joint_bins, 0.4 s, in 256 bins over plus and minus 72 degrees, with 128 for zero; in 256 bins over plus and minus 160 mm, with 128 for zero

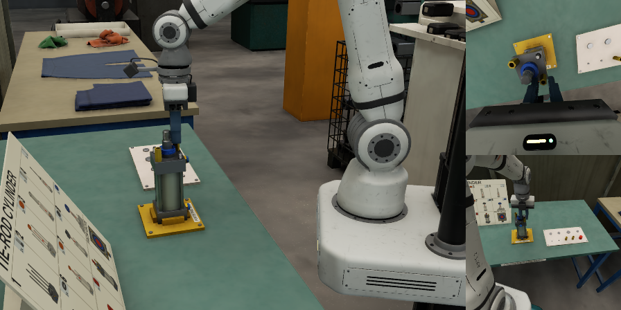R joints -6 9 114 1 57 168, 488 44 188, 0 1 -100, 30 -95 -1, 19. Torso joints 474. Base. Camera 229 1040 573, 12 -91 -39, -99 -14 1

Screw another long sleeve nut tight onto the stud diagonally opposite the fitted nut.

128 126 127 128 131 51 44 128 128 128 128
